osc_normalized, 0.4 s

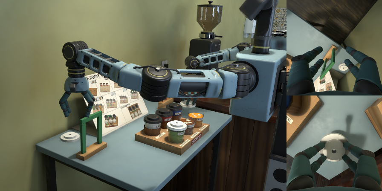R 454 -278 93, 2 -1 -100, 74 -67 2, 43, tips 19 -30 130, 19 30 131, -19 28 131, -19 -29 131. L 553 482 227, 0 0 -100, 81 58 0, 56, tips 19 36 131, 19 -36 131, -19 -36 131, -19 36 131. Base. Camera -186 1204 612, 51 -81 -30, -84 -55 4

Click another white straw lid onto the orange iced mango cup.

[-0.333, 0.488, 0.231, 0.000, 0.000, 0.000, 0.49, 0.000, 0.000, 0.000, 0.000, 0.000, 0.000, 0.000, 0.000, 0.000, 0.000, 0.000, 0.000, 0.000, 0.002, -0.002, 0.000, 0.000, 0.000, 0.01, 0.000, 0.000, 0.000, 0.000, 0.000, 0.000, 0.000, 0.000, 0.000, 0.000, 0.000, 0.000, 0.000, 0.000, 0.000]
